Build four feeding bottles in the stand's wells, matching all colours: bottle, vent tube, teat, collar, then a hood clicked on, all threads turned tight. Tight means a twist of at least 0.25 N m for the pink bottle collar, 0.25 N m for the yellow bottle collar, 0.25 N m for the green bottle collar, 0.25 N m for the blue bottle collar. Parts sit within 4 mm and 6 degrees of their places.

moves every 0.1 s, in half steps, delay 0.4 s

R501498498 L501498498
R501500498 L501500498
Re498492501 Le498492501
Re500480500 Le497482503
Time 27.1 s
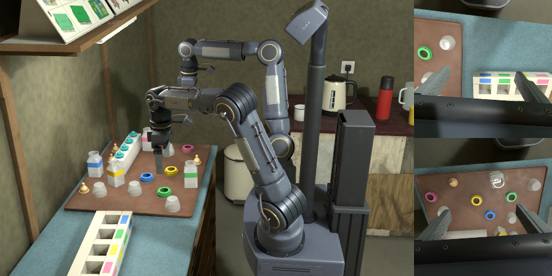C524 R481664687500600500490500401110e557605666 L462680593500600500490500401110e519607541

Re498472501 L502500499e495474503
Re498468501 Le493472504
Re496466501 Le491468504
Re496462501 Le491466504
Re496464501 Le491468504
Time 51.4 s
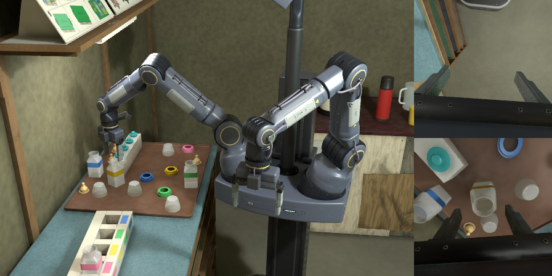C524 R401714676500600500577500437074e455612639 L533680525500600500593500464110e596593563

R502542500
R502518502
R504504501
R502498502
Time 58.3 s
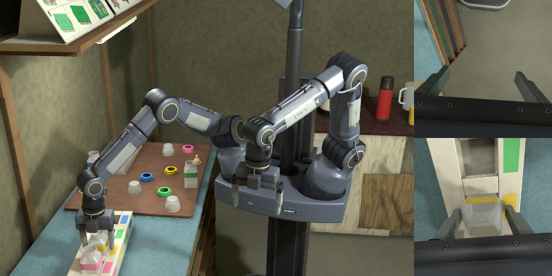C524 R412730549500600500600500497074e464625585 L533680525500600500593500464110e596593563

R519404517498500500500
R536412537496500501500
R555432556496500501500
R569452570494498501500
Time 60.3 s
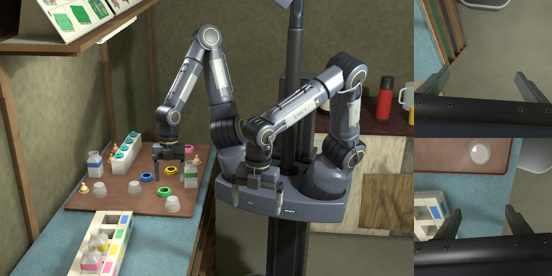C524 R466705613500598481600500500074e498592665 L533680525500600500593500464110e595593563

R523502610494500499500
R519504610496498499500
R519506610496498499500
R516510609
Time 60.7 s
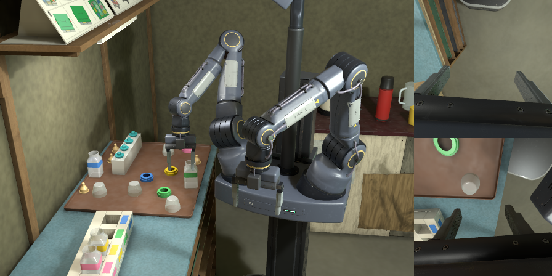C524 R473706632499597477600501502074e521602687 L533680525500600500593500464110e595593563

R516518605498500498500
R511528575
R507534547
R503520522
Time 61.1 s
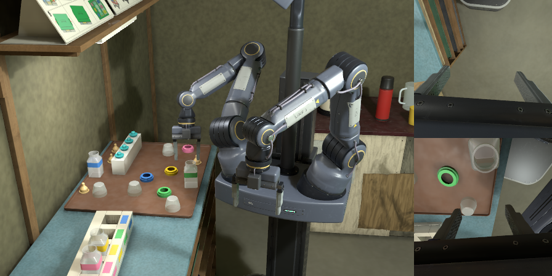C524 R478707654500596472600501503074e543615695 L533680526500600500593500464110e595593563

R501506508
hold
hold
hold
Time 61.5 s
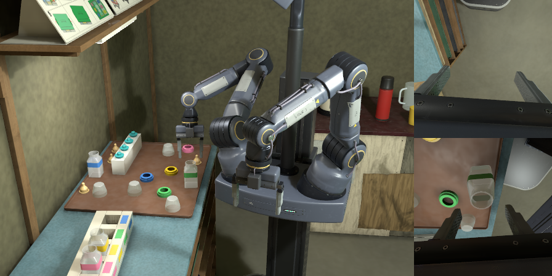C524 R480713671501595470600500503074e550622698 L533680526500600500593500464110e595593563

hold
R498498500
hold
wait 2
R500520500
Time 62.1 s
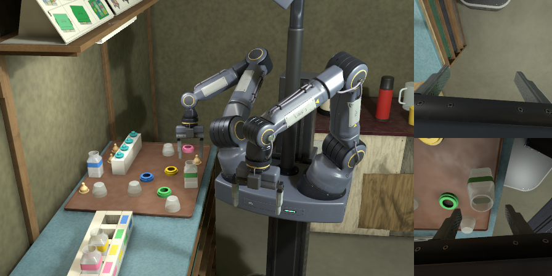C524 R480714671501596471600500503074e549622698 L533680526500600500593500464110e595593563

R500544500e485524524
R500566498
R500578500
R500566500
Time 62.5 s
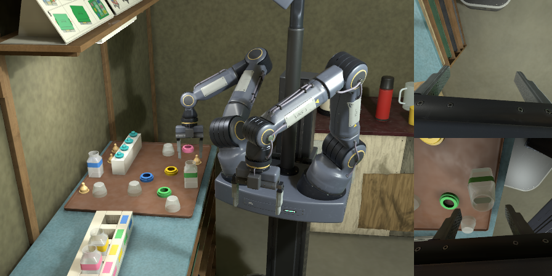C524 R480714671501596471600500502074e549622698 L533680526500600500593500464110e595593563

R502542500
R502520500
R502506500
hold
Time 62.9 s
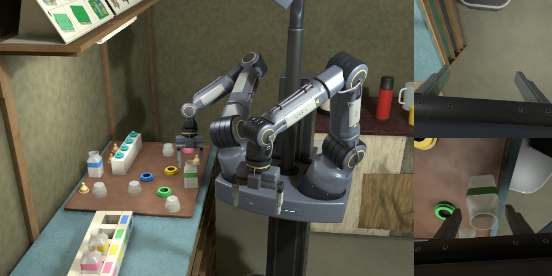C524 R480727671501596471600500503074e543629705 L533680526500600500593500464110e595593563

hold
R500498500500500500477
hold
hold
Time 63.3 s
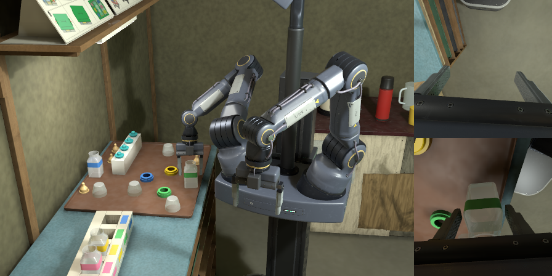C524 R480733671501596471600500503074e540632707 L533680526500600500593500464110e595593563

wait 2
R502500500
R502498500
R502496500500500500496
R500482498
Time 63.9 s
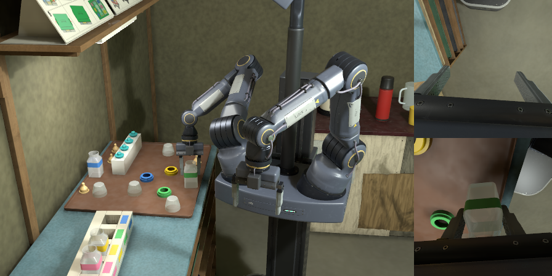C524 R480733671501596471600500502054e540631707 L533680526500600500593500464110e595593563

R499460496
R487446478
R468442448
R452450424498502500500
R444462413
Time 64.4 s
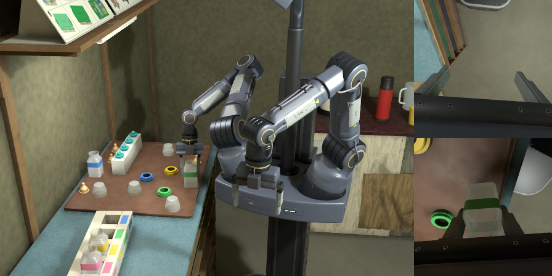C524 R480731671501596471600500503054e541631706 L533680526500600500593500464110e595593563

R442472410
R440478408500502502500
R440484408e384476479
R437486404498502500500e380480470
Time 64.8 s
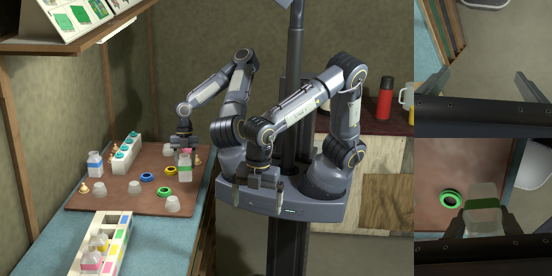C524 R475721664501596471600500502054e534622704 L533680526500600500593500464110e595593563

R440488408498502500500e387480459
R440488408
R440488408498502502500
R439488406
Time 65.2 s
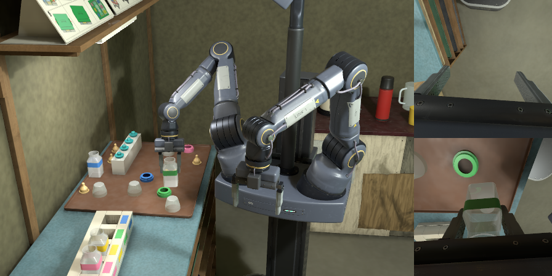C524 R460715642500596472600500501054e510616700 L533680526500600500593500464110e595593563

R440490410
R439488406500502500500
R439488406
R442488408500502502500
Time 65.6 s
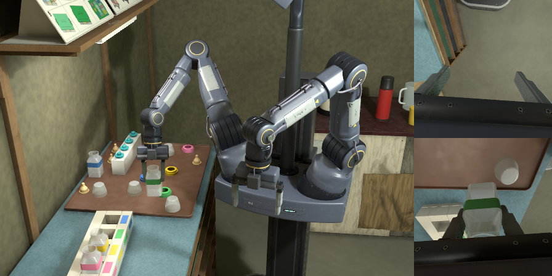C524 R448713624500596471600500500054e486612689 L533680526500600500593500464110e595593563

R442488408
R441488406
R442494408498502500500
R444502409
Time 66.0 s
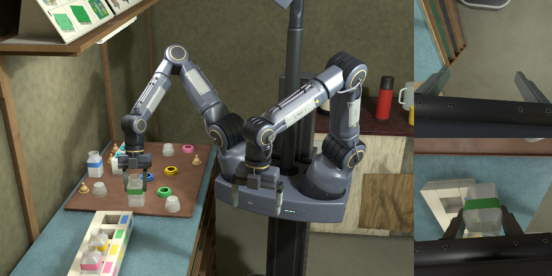C524 R433711601500596471600499498054e468613675 L532680525500600500593500464110e595593563

R456514426
R473530454
R489528483
R497514496
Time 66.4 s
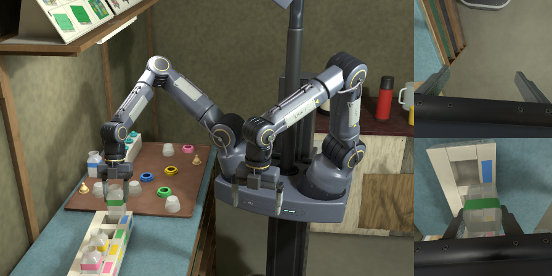C524 R420710581500596471600500497054e452622662 L533680525500600500593500464110e596593563

hold
hold
hold
hold
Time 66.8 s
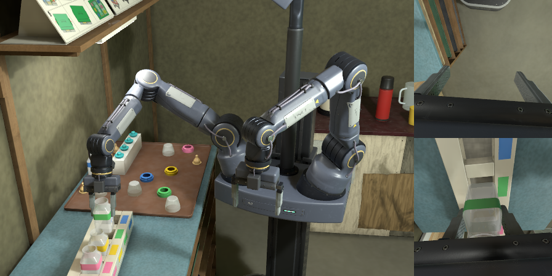C524 R413714570499596471600500497054e444630654 L532680525500600500593500464110e596593563

R504496501
R506496501
hold
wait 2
R500506502
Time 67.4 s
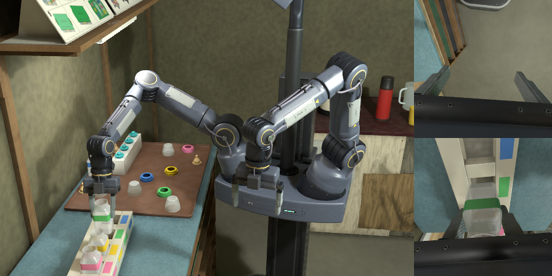C524 R413715570499596471600500497054e444631654 L533680525500600500593500464110e596593563

R501514504502500502500
R500520502
R502522502
R502534502
R502544502
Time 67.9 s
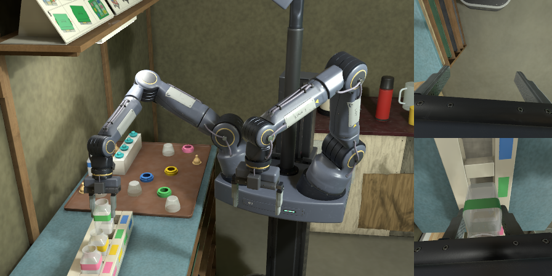C524 R413716570499596471600500497054e444631654 L533680525500600500593500464110e596593563

R502542502
R502532502
R502516502
hold
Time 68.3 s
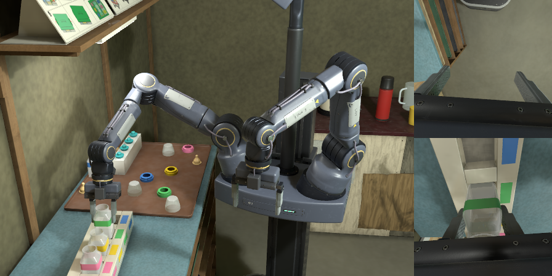C524 R413721570498596472600501497054e442634653 L533680525500600500593500464110e596593563

hold
R502498502500500500520
hold
hold
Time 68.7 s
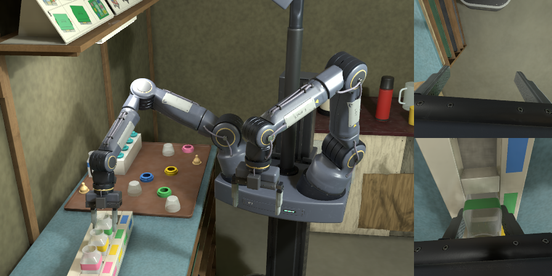C524 R413729570499596471600501497054e440638652 L533680525500600500593500464110e596593563

hold
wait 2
R502492500
R502472500
R503448504500502500500
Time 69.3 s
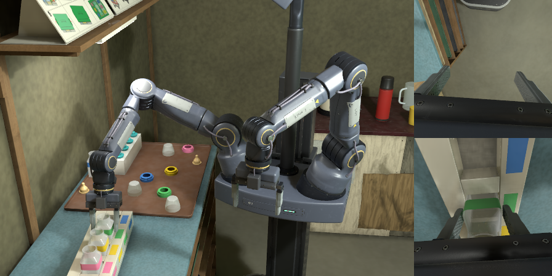C524 R413729570499596471600501497065e440638652 L533680525500600500593500464110e596593563

R497426521500506500500
R490414542502514500500
R482430567502524500500
R477456586502532500500e544450540
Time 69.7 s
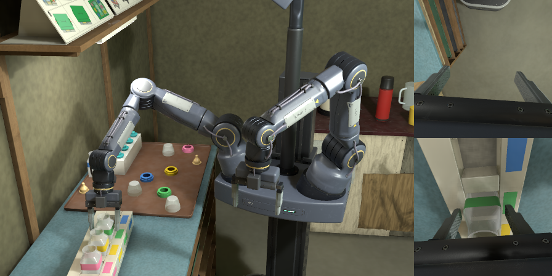C524 R412727570499596471600501497074e441637652 L532680525500600500593500464110e596593563

R471472600502538500500e546454539
R470480598502540500500
R473486599504538497500
R473488599504538497500
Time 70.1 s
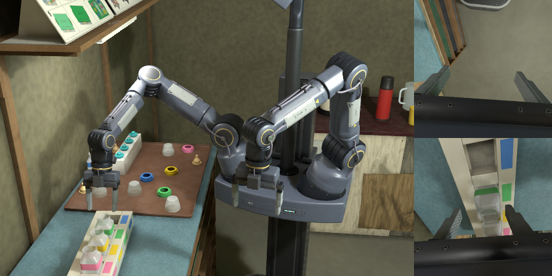C524 R410712578496596473599501487074e448626658 L533680525500600500593500464110e596593563

R473490599502538500500
R473492601502538500500
R473494601504538497500
R471494602504540497500
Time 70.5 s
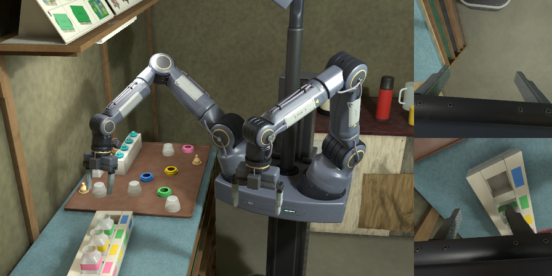C524 R403707600489597477591500459074e458618666 L533680525500600500593500464110e596593563

R473494599502538498500
R473494601502538498500e514494510
R473494603502540498500e509498509
R473494601504538497500
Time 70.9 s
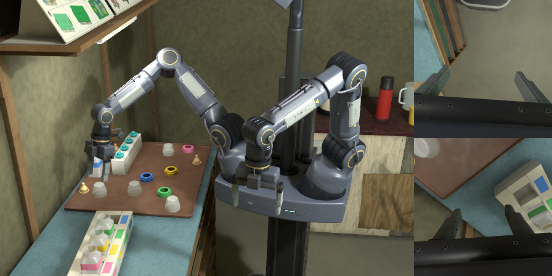C524 R397706621485597482575500434074e464614672 L533680525500600500593500464110e596593563

R475494603502538498500
R473494603502540498500
R473496603502540498500
R475498599502538498500
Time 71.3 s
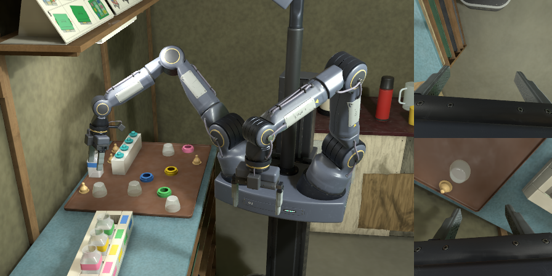C524 R390705643482598488554500416074e467613674 L533680525500600500593500464110e595593563

R473500601502540498500
R475504599502538498500
R475516599500534498500e478554528
R476528597500530498500e476564528
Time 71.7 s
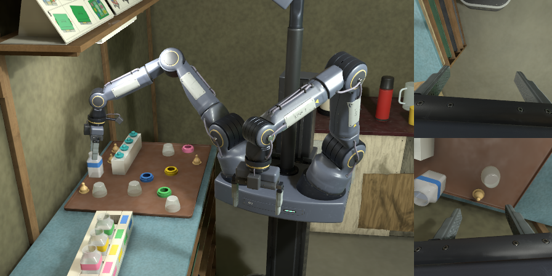C524 R384704664482598495527500404074e467617678 L533680525500600500593500464110e596593563

R484538569500520500500e480560525
R491540534502508500500e489548520
R498526512
R500506502
